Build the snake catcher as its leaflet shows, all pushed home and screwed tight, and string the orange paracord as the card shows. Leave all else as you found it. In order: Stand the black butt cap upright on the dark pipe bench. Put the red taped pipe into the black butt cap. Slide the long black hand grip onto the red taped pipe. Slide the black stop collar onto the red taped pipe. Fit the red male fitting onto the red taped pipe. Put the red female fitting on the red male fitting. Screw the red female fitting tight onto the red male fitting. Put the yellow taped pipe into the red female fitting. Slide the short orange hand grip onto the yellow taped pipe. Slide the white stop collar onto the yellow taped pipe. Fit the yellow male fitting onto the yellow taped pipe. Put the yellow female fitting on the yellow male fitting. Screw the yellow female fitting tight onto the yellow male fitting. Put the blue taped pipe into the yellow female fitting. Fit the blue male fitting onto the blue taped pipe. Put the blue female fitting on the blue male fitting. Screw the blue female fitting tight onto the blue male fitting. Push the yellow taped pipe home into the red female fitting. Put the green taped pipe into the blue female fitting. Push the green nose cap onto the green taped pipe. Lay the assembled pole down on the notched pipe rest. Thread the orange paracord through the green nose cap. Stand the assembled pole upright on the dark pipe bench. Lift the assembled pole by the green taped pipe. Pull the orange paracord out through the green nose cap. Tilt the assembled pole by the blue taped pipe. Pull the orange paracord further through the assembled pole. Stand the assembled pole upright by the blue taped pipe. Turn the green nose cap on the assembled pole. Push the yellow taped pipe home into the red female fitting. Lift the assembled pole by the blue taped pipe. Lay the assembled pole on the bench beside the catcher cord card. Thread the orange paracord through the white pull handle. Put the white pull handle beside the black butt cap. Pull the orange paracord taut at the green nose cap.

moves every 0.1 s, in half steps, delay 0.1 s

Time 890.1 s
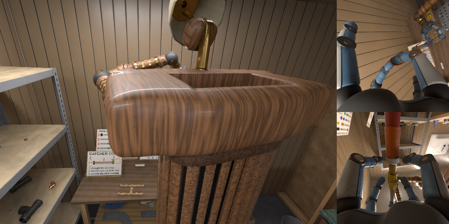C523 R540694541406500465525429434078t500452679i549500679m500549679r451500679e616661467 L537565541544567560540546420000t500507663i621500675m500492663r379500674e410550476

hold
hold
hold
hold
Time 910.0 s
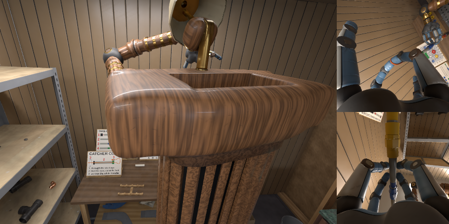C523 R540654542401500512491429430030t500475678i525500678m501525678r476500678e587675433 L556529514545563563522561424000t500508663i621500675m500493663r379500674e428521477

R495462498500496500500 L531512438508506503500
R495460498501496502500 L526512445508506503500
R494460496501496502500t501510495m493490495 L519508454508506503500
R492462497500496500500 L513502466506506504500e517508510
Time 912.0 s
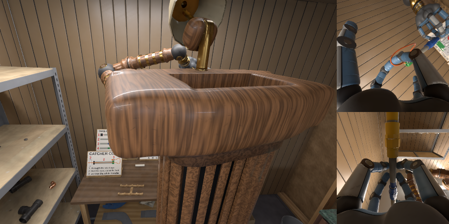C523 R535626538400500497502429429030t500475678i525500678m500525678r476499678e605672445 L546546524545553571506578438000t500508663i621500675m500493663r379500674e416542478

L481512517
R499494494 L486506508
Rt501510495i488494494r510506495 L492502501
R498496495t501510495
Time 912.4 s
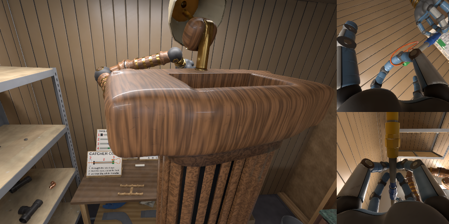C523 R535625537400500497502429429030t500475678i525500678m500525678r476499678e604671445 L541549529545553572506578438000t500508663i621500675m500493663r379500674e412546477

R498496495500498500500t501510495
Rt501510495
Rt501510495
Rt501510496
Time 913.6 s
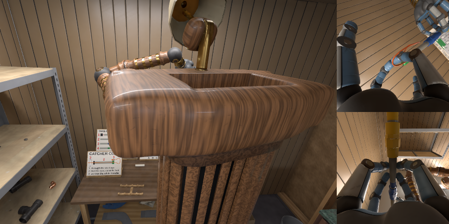C523 R535625537400500496503429430030t500475678i525500678m500525678r476499678e605671446 L541549529545553572506578438000t500508663i621500675m500493663r379500674e412546476

hold
hold
hold
hold
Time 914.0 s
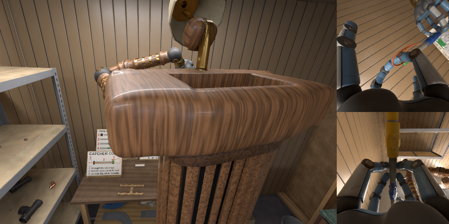C523 R535625537400500496503429430030t500475678i525500678m500525678r476499678e605671446 L541549529545553572506578438000t500508663i621500675m500493663r379500674e412546476

hold
hold
hold
hold
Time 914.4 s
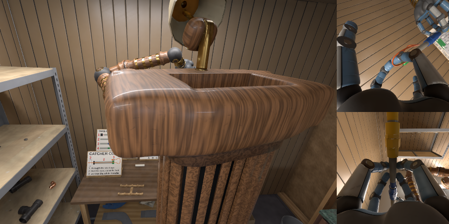C523 R535625537400500496503429430030t500475678i525500678m500525678r476499678e605671446 L541549529545553572506578438000t500508663i621500675m500493663r379500674e412546476

hold
hold
hold
hold
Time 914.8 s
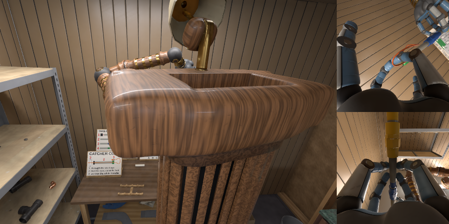C523 R535625537400500496503429430030t500475678i525500678m500525678r476499678e605671446 L541549529545553572506578438000t500508663i621500675m500493663r379500674e412546476

Rt501510495m493491496r510506496
hold
hold
hold
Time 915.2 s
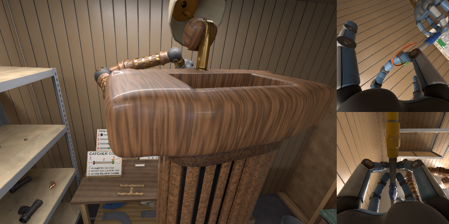C523 R535625537400500496503429430030t500475678i525500678m500525678r476499678e605671446 L541549529545553572506578438000t500508663i621500675m500493663r379500674e412546476

hold
hold
hold
hold
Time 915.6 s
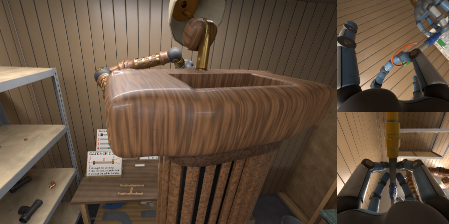C523 R535625537400500496503429430030t500475678i525500678m500525678r476499678e605671446 L541549529545553572506578438000t500508663i621500675m500493663r379500674e412546476

hold
hold
hold
hold
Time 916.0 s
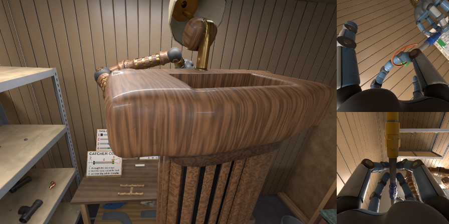C523 R535625537400500496503429430030t500475678i525500678m500525678r476499678e605671446 L541549529545553572506578438000t500508663i621500675m500493663r379500674e412546476

hold
hold
hold
hold
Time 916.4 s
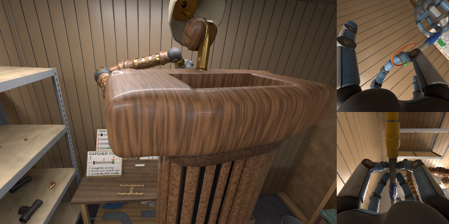C523 R535625537400500496503429430030t500475678i525500678m500525678r476499678e605671446 L541549529545553572506578438000t500508663i621500675m500493663r379500674e412546476

hold
hold
hold
hold
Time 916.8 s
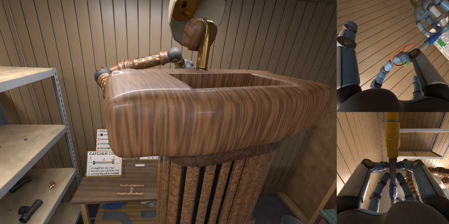C523 R535625537400500496503429430030t500475678i525500678m500525678r476499678e605671446 L541549529545553572506578438000t500508663i621500675m500493663r379500674e412546476

hold
hold
hold
hold
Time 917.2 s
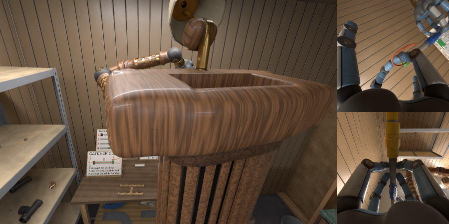C523 R535625537400500496503429430030t500475678i525500678m500525678r476499678e605671446 L541549529545553572506578438000t500508663i621500675m500493663r379500674e412546476

hold
hold
hold
hold
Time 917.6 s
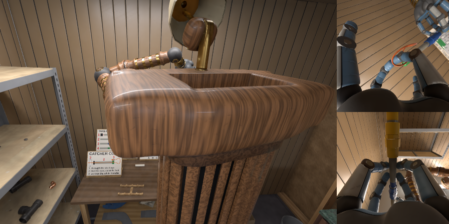C523 R535625537400500496503429430030t500475678i525500678m500525678r476499678e605671446 L541549529545553572506578438000t500508663i621500675m500493663r379500674e412546476

hold
hold
hold
hold
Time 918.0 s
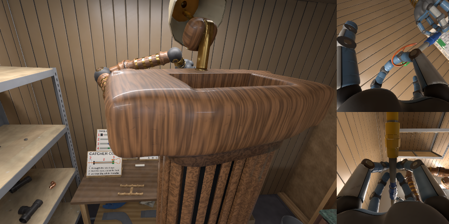C523 R535625537400500496503429430030t500475678i525500678m500525678r476499678e605671446 L541549529545553572506578438000t500508663i621500675m500493663r379500674e412546476

hold
hold
hold
L499498494
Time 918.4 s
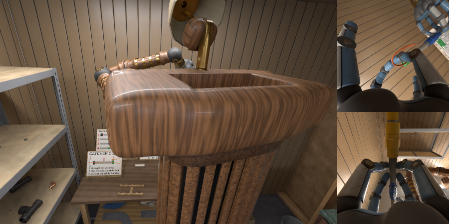C523 R535625537400500496503429430030t500475678i525500678m500525678r476499678e605671446 L541549529545553572506578438000t500508663i621500675m500493663r379500674e412546476

L501490488
L506478484
L511460480
Rt501510495r510505495 L510446478497500499500
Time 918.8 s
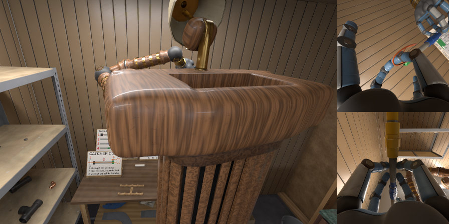C523 R535625537400500496503429430030t500475678i525500678m500525678r476499678e605671446 L542547528545553572506578438000t500508663i621500675m500493663r379500674e413544477

L505440482497500497500e512464497
L500440491497500497500
L494440505
L486444517497500499500
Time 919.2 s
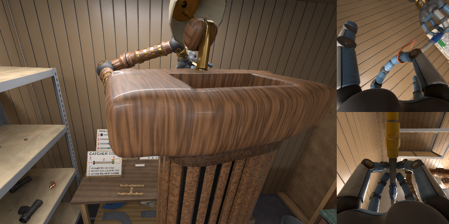C523 R535625537400500496503429429030t500475678i525500678m500525678r476499678e605671446 L544535525546554571507577436000t500508663i621500675m500493663r379500674e416536477

L477446528497498497500
L474450531e495490494
L476462526499500498500e492492492
L481476517
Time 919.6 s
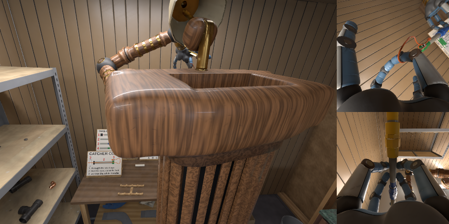C523 R535625537400500496503429430030t500475678i525500678m500525678r476499678e605671446 L540524532546556569508575434000t500508663i621500675m500493663r379500674e416532476

L490486507500500500500
hold
hold
hold
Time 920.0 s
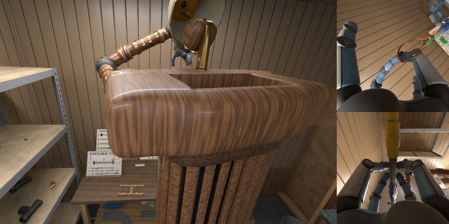C523 R535625537400500496503429430030t500475678i525500678m500525678r476499678e605671446 L538520535546556569508575434000t500508663i621500675m500493663r379500674e416532475

hold
hold
hold
hold
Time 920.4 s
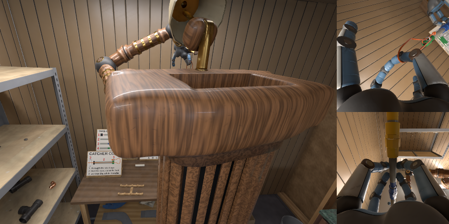C523 R535625537400500496503429430030t500475678i525500678m500525678r476499678e605671446 L538521535546556569508575434000t500508663i621500675m500493663r379500674e416532475

R498498496 L497490493
L499482492
R499496498 L500474491
R498496501 L500470489
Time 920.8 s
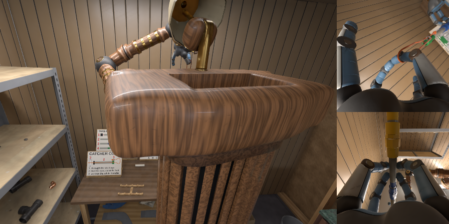C523 R535625537400500496503429430030t500475678i525500678m500525678r476499678e605671446 L538519535546556569508575434000t500508663i621500675m500493663r379500674e416531475

R498498501 L500472489
R498498501 L501480487
R497498503500502500500 L505494478499500498500
R499498507 L514510467
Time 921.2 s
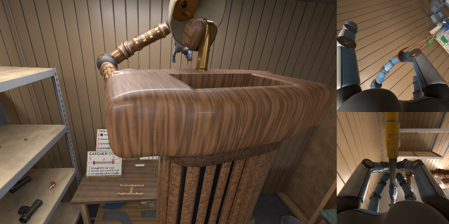C523 R535625538400500496503429429030t500475678i525500678m500525678r476499678e606671447 L539513533546556569508575434000t500508663i621500675m500493663r379500674e418528475

R500498509500502500500t501510495i489494495m494491496 L523528453499502498500e499508503
R500496511500504500500t501510495r511506495 L529544443e500510504
R500496511500504500500 L529556441499502498500e500522509
R500496511502504499500 L526564445497502497500e501532513
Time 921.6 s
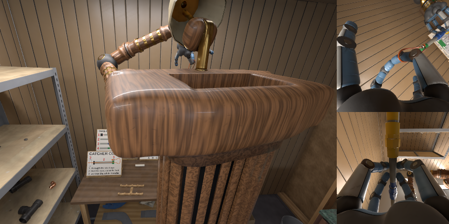C523 R535625541400500498501429430030t500475678i525500679m500525678r476499678e607670448 L543520525547556568509574434000t500508663i621500675m500493663r379500674e418528475

R498496514500506500500 L517572455497500497500e498534510
R498498516500506500500 L511576465e493538510
R498498516500504500500 L504584474499500498500e491548509
R499496518500506500500 L501590482497498497500e488552508
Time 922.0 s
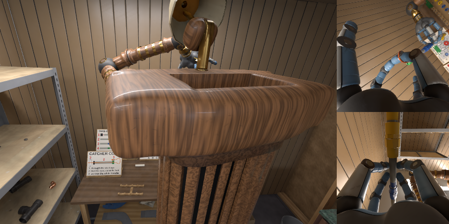C523 R535625546400500502499429429030t500475678i525500679m501525678r476499678e609669450 L548538515549555568510573433000t500508663i621500675m500493663r379500674e418537478

R499496513 L500592489e488558508
R501496508501506502500 L498590496e490562507
R502496505501506502500 L498588501499498498500e489564505
R501496502500506500500 L498582505498496496500e490558502
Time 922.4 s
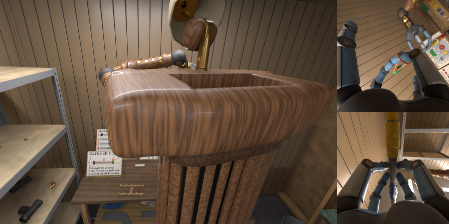C523 R536625549400500505497429429030t500475678i525500679m501525678r476499678e609669451 L549556514548556567512572432000t500508663i621500675m500493663r379500674e416546479

L496580511497494499500e493558503
R501498497500504500500 L493576518497494499500e489560500
R502498499500506500500e498498501 L490570526499494498500e489556496
Re499500498 L486564533499492498500e489550494
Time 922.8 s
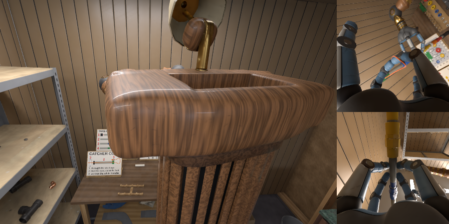C523 R536625551400500509494429430030t500475678i525500679m501525678r476499678e608670449 L548577519547556569516571431000t500508663i621500675m500493663r379500674e415562480

R498496495500504500500 L485560540498490496500e493548494
R498496495500504500500 L484556547498490496500e488548492
R498496496502504499500t501510495i488494494 L482548552499490498500e495542494
Rt501510495 L480540553499488498500e493532494
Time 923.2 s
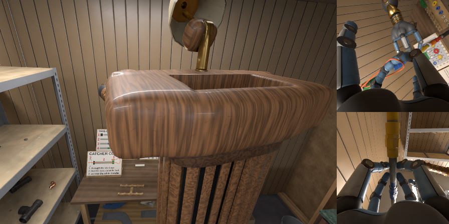C523 R536625551401500512492429430030t500475678i525500679m501525678r476499678e607671448 L545589528543556571522570432000t500508663i621500675m500493663r379500674e413569479

R499498494500502500500t501510495 L481530541499490498500
Rt501509495 L486516528499494498500
R498496495501502502500t501509495 L492504512
Rt501509495
